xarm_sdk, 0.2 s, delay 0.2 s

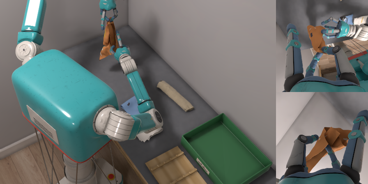R 491 170 231, 49 85 -20, -86 50 2, 30, tips 0 -21 123, 95 0 110, 0 22 123, -90 0 114. L 472 205 396, -3 -10 -99, 34 -94 9, 0, tips 0 7 121, 82 0 119, 0 -5 119, -75 0 122. Base. Camera -490 -829 1484, 49 43 -76, 67 -74 2
right.set_servo_cartesian([490.7, 170.3, 230.7, 175.5, 78.5, -124.7])
right.set_gripper_position(201)
right.move_thumb(0.0, -21.4, 123.4)
right.move_index(95.0, 0.0, 109.7)
right.move_middle(0.0, 21.8, 123.2)
right.move_ring(-90.1, 0.0, 113.8)
left.set_servo_cartesian([471.8, 205.4, 396.4, 174.9, 3.4, 19.4])
left.set_gripper_position(0)
left.move_thumb(0.0, 7.4, 120.6)
left.move_index(82.2, 0.0, 119.3)
left.move_middle(0.0, -5.5, 118.9)
left.move_ring(-75.2, 0.0, 121.5)
base.move(0.0, 0.0, 0.0)

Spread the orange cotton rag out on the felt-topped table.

right.set_servo_cartesian([490.6, 170.2, 230.6, 175.5, 78.5, -124.8])
right.set_gripper_position(165)
right.move_thumb(0.0, -17.4, 123.4)
right.move_index(96.9, 0.0, 108.6)
right.move_middle(0.0, 18.3, 123.2)
right.move_ring(-96.1, 0.0, 108.8)
left.set_servo_cartesian([471.8, 205.5, 396.5, 174.9, 3.4, 19.4])
left.move_thumb(0.0, -3.4, 113.7)
left.move_index(85.1, 0.0, 116.9)
left.move_middle(0.0, 8.7, 109.7)
left.move_ring(-75.9, 0.0, 121.5)
